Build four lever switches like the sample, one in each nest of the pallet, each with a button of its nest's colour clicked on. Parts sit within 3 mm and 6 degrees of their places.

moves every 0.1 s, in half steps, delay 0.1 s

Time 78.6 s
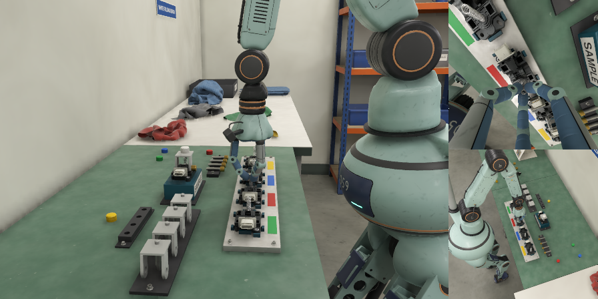C516 R514577464499600501459498591004t500490646i510506646m492504646e539431461

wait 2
R500502500
R500506500t500507496i490495494m509495495
Rt500502499i497498498m503498498
Rt500499500i501500500m499501500
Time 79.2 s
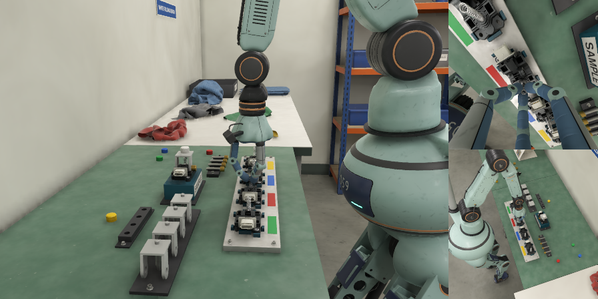C516 R514578464499600501459498591004t500490646i510506646m491504646e538432461

Rt500497500i503502500m497502500
Rt500495500i504503500m496502500
Rt500493500i505503500m494504500
Ri503502500m495503500
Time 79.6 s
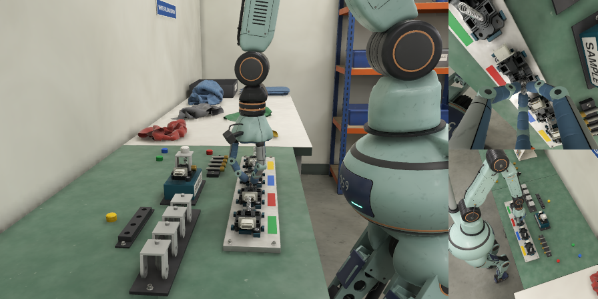C516 R514578464499600501459498591012t500486646i513508646m488506646e538432461

Rt500497501i502501501
hold
hold
R500494500
R500486498t500494500i505503500m495503501
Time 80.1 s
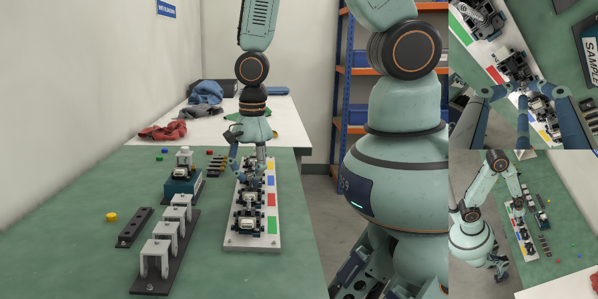C516 R514578464499600501459498591020t500482647i516509647m484509646e538432461

R497470493500498500500t500483500i515508500m486509501
R491454482500496500500i514508500m486508500
R477454457500492498500
R461460432500490498500
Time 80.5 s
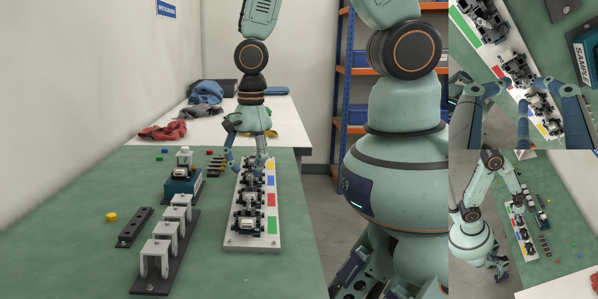C516 R513570461499600501457498590048t500467647i528516647m473516647e544427459

R448472414502486498500
R444482403502482498500
R444490401500480498500
R443494399500478498500
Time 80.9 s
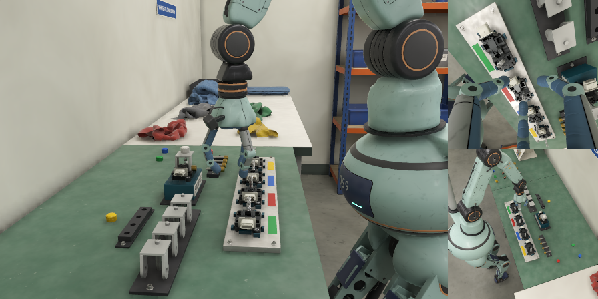C516 R502565442500600503447497585054t500465647i530517647m470517646e546427452

R444498401500478498500
R444500401500478498500
R444502401500478500500
R444504401500478500500
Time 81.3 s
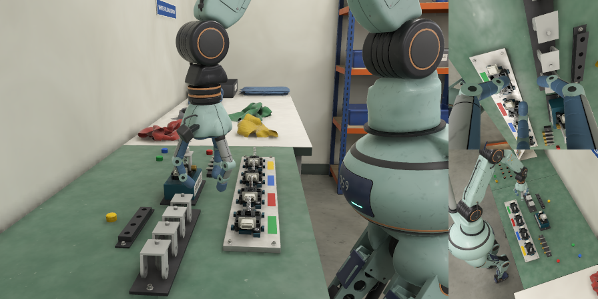C516 R490564421501600505434497575054t500465647i530518647m470517646e540433442

R443508399500478500500
R444512401500480498500
R449518408500484500500
R454524417500486500500
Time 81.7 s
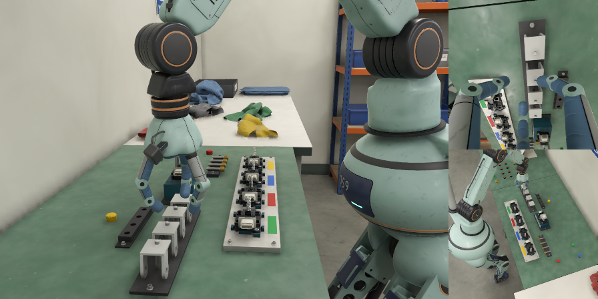C516 R478566399501600506423497564054t500465647i530518647m470517646e533443430

R466528439500490500500
R478530462500494502500
R489522480
R495512493
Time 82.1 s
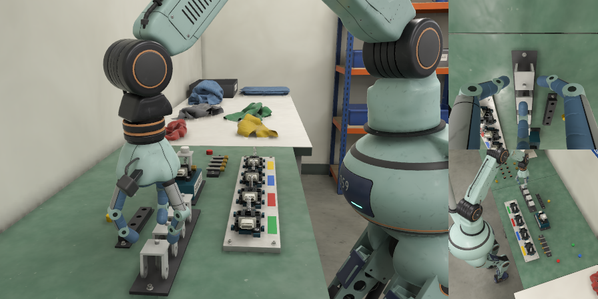C516 R472572387501600507419497558054t500465647i530518647m470517646e527454422

hold
hold
hold
hold
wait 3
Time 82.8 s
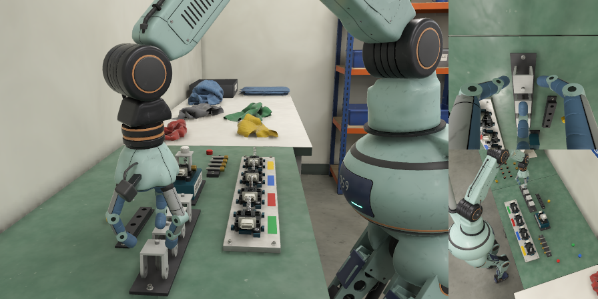C516 R471573387500600507419496558054t500465647i530518647m470517646e526455421

R502510502500498500500
R502522502
R502526502
R500522500
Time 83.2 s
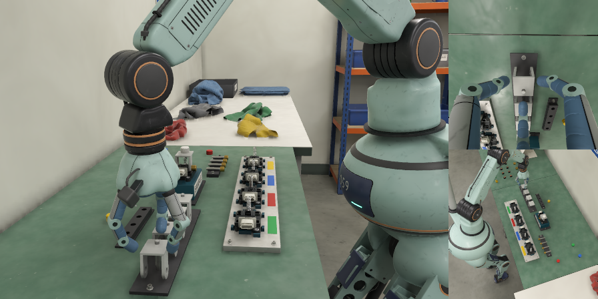C516 R472576387500600507418496558054t500465647i530518647m470517646e526456421

R500516500
R500510500
R500506500
hold
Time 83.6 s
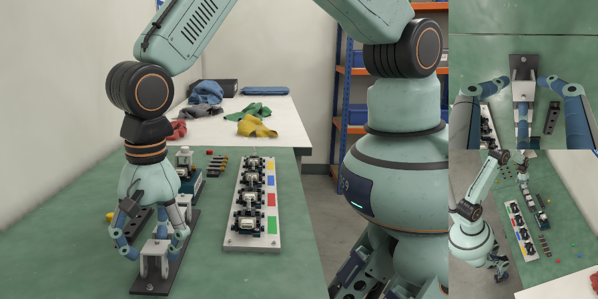C516 R472579387500600507418496558054t500465647i530518647m470517646e525458420

hold
Rt500506500i495497500m504498500
hold
Rt500506500
Rt500505500i495497500m504498501
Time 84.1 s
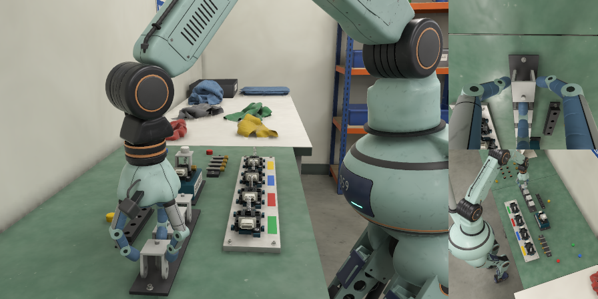C516 R471579387500600507418496558047t500469647i527516647m472516646e525459420

Rt500502499i498499499m501499500
Rt500506498i493495497m506496498
Rt500510496i488492495m512493495
Rt500512496i485491494m514492494
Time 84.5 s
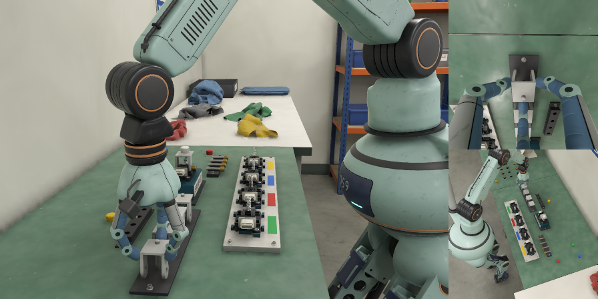C516 R472579387500600507418496558044t500471647i526515647m473515647e525459420

hold
hold
R500494500i486491494
R500484500
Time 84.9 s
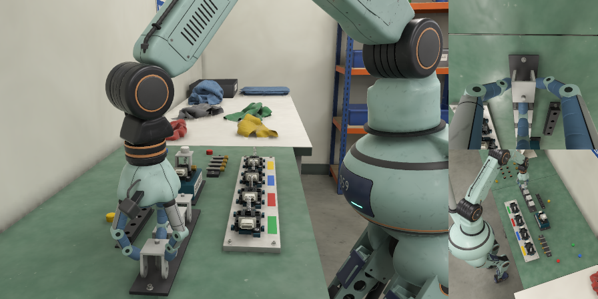C516 R472579387500600507418496558042t500472647i525515646m474515646e525459420

R500460500
R502434502
R507414507498500500500
R514408515
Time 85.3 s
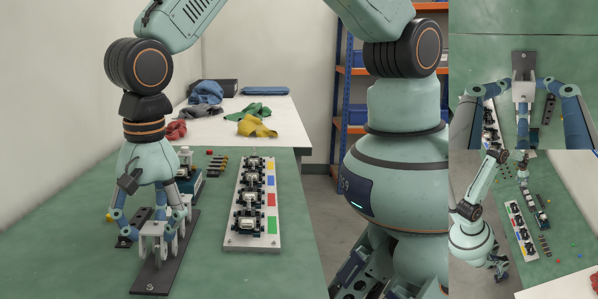C516 R472568387500600506418496558042t500472647i525515646m474515646e527454422

R527430531
R541458546
R558480563
R570494577
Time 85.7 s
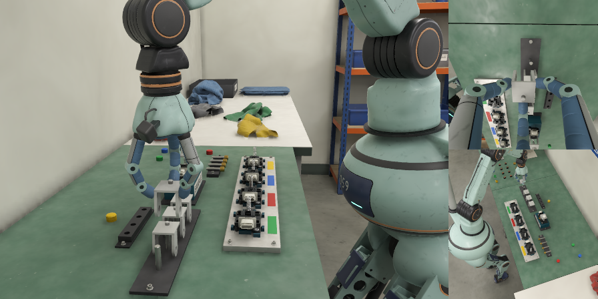C516 R479555395500600505418497558042t500472647i525515646m474515646e535441429

R576498586498500500500
R580500589
R580504589
R578510587500500498500i487490494m513494495
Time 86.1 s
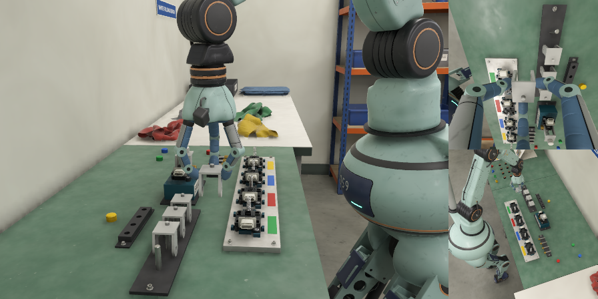C516 R496555414500600504418497558042t500472647i525515646m474515646e546430439

R568528575
R556546563
R536554539
R519550520500500500500
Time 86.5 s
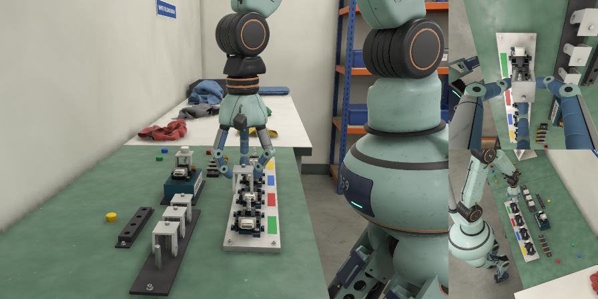C516 R509562429500600504418498558042t500472647i526515646m475515646e551425446

R507534507
R502518502
Rt500511496m511493496
hold
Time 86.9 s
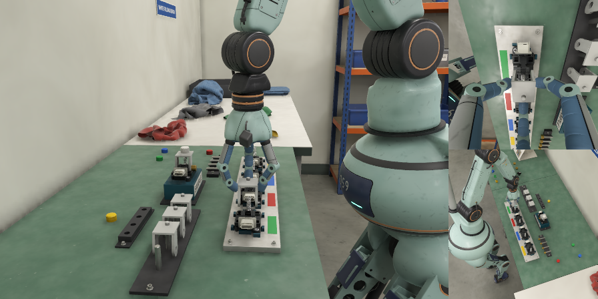C516 R511569431500600504418498558042t500472647i526514646m475515646e546428445

R500500500
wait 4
R500502498
R501506496500502500500
R501508494
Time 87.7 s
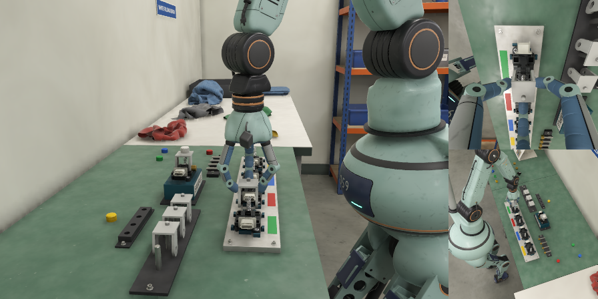C516 R511569431500600504418498558042t500472647i526514646m475515646e545429444

R501510496
R500512498
R500512500
R500510500
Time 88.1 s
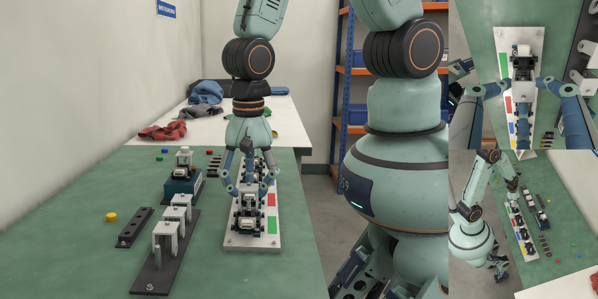C516 R511572430500600504419498558042t500472647i526514646m475515646e544430443

R500510500
R500512500
R500512500
R500510500
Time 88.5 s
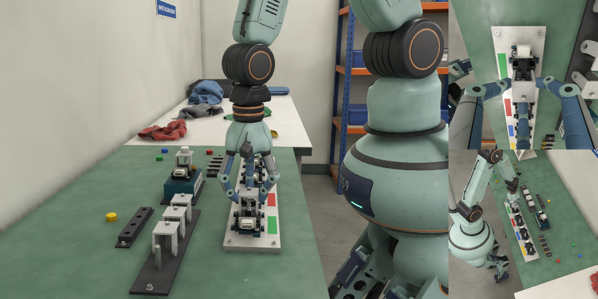C516 R511574430500600504419498558042t500472647i526514646m475515646e542431442

R500508500
R500506500
R500506500
hold
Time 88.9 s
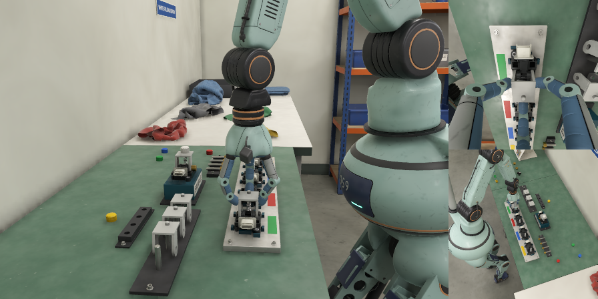C516 R511576430500600504419498558042t500472647i526514646m475515646e540433442

R500502500
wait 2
Rt500510497i488492496m509493497
Rt500504499i495497499m504497499
R500502500t500499500i501500500m500501500
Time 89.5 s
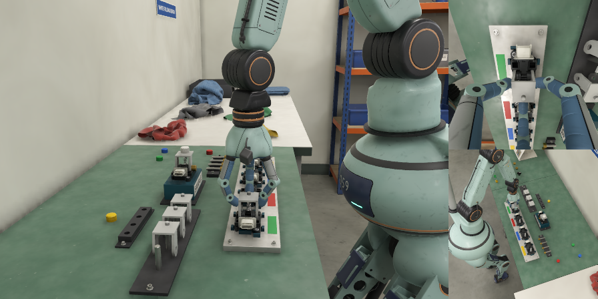C516 R511576430500600504419498558042t500472647i526515646m475515646e540433442

R500502500502500498500t500497500i502501500m498502500
Rt500495500i504502500m496503500
Rt500493500i505503500m494503500
Rt500495500m496502501
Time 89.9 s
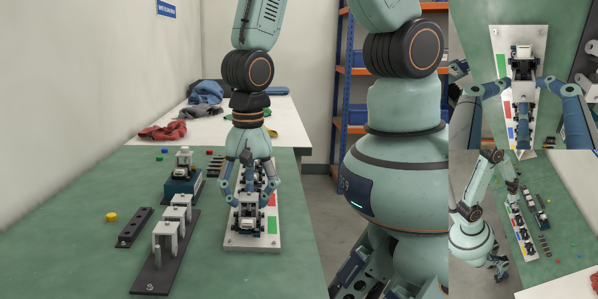C516 R511577430501600505419498558048t500468647i528516647m473516646e539433441

Ri502501500
hold
hold
R500494500
R500486500t500502499i498499499m502499499
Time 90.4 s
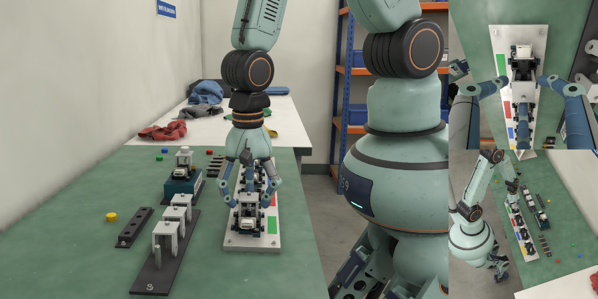C516 R511576430501600505419498558057t500464647i532518647m469518647e539433441

R496472497t500501500i499499500m501499500
R487458492t500501500
R465456478
R444462462
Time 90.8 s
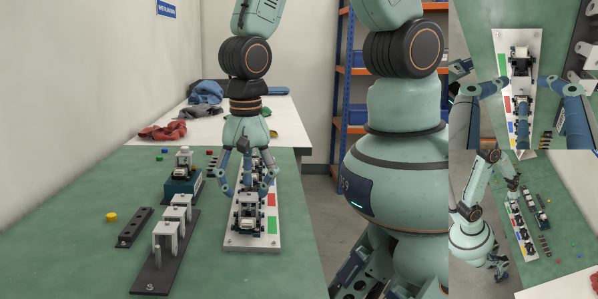C516 R509569429501600505419498558054t500465647i531517647m470518647e544430443

R424476446
R415488439
R409498438502500500500
R407506437
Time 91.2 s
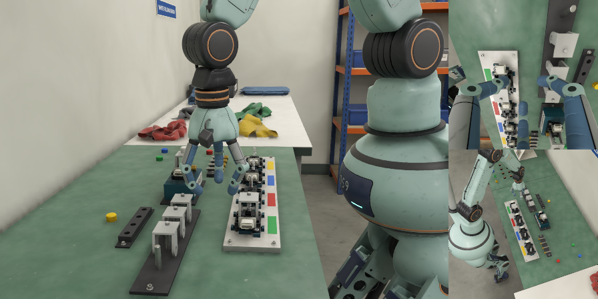C516 R493565417501600505419498558054t500465647i531517647m470517647e541433440

R417516441
R429524451
R451532467500500502500
R469534478
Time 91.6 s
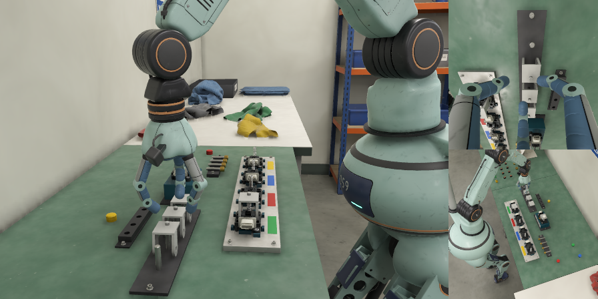C516 R476569405501600506419498558054t500465647i531517647m470517647e531444432

R488524490
R496512497
R500504500
hold
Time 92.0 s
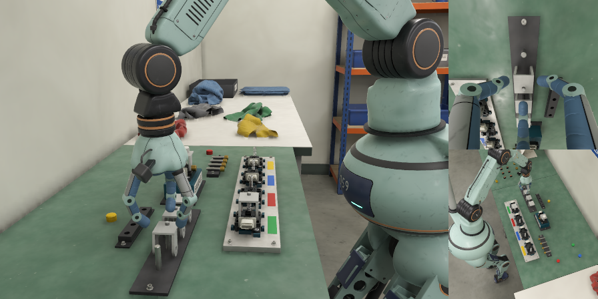C516 R473573403501600506419497558054t500465647i531517647m470517647e527449430

hold
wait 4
R500510502
R498520502
R498524502
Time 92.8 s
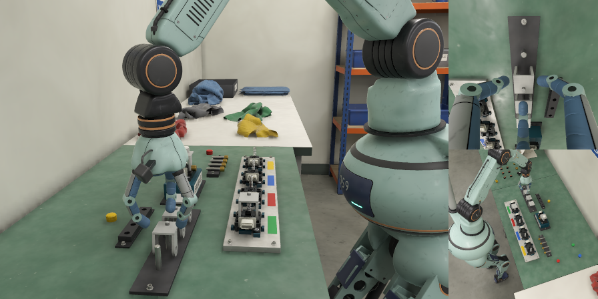C516 R473574404501600506419497558054t500465647i531517647m470517647e526450430

R500522500
R500516500
R500512500
hold
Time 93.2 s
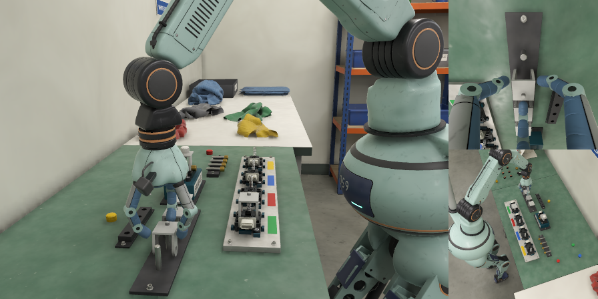C516 R473578404501600506419497558054t500465647i531517647m470517647e525453429

hold
Rt500505500i495497500m505497500
hold
Rt500505500i495497500m505497500
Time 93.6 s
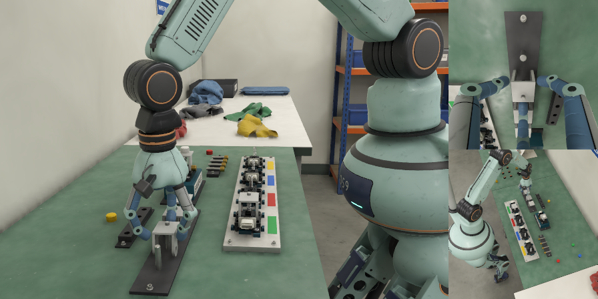C516 R473579404501600506419497558053t500466647i530517647m470517647e524453429

Rt500505500i495497500m505497500
Rt500502499i496498498m504498498
Rt500506497i491495496m509495496
Rt500510496i486492494m514492494
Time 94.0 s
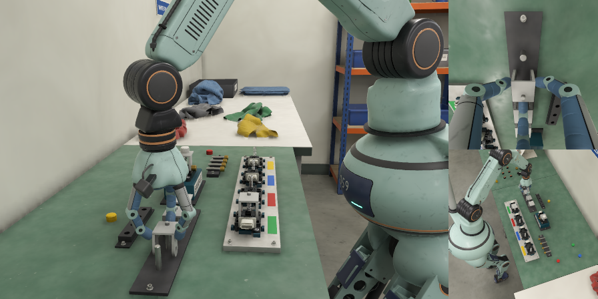C516 R473579404501600506419497558044t500469647i526515647m474515647e524453429

Rt500512496
hold
hold
R500494500i487492495
R500482500
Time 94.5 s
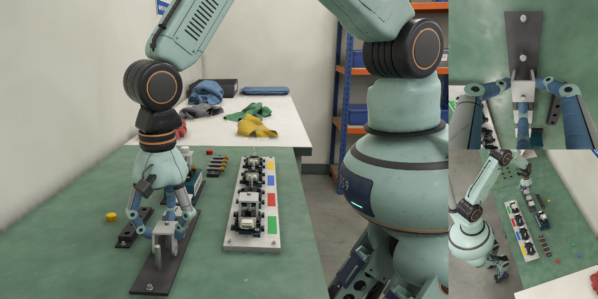C516 R473579404501600506419497558041t500471646i525514646m476514646e524453429

R502454502
R507428507
R515406521
R526398537
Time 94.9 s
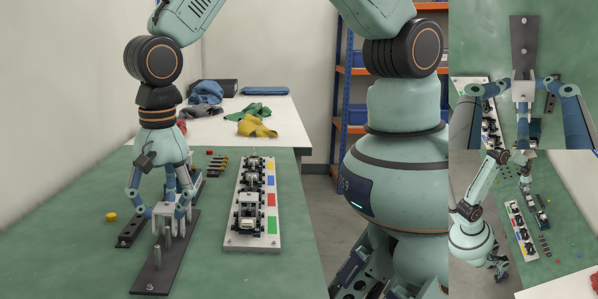C516 R474567405500600506419497558041t500471646i525514646m476514646e528447431

R544414562
R559442583
R569472595498500498500i488491495m512492495
R573490604
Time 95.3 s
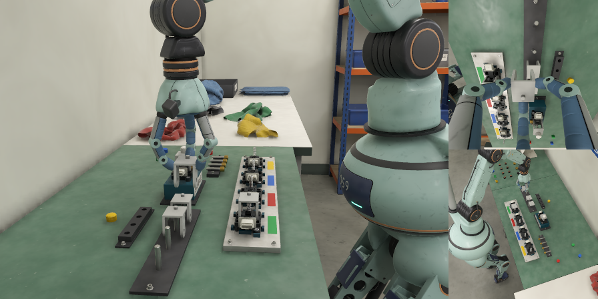C516 R484551419500600505419497558041t500471646i525514646m476514646e541432441

R575502606
R573508604500500500500
R572518602
R570528598
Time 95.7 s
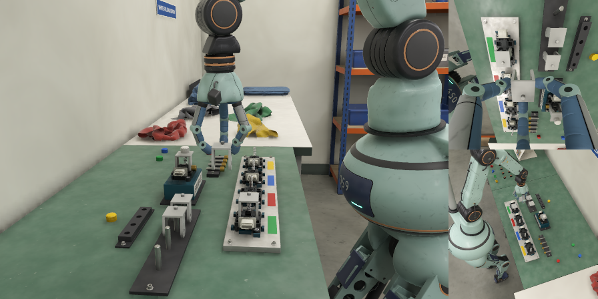C516 R500552442500600504419498558041t500471646i525514646m476514646e553423451

R564542588
R554554574500502498500
R536558551
R520552528
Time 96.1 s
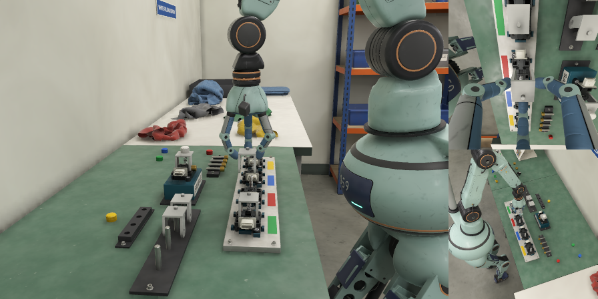C516 R512562460501600503419499559041t500471646i525514646m476514646e554422457

R508536512
R503518505
R500506502
R500502500
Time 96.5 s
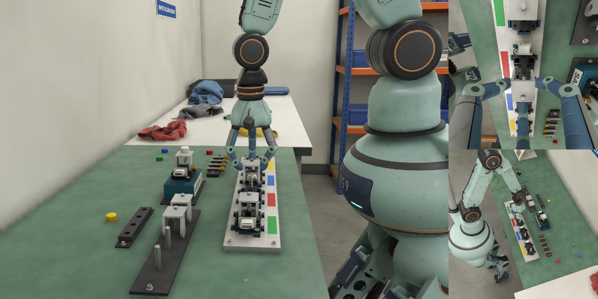C516 R514569462501600504419499559041t500471646i525514646m476514646e547426459

hold
Ri488490495
hold
hold
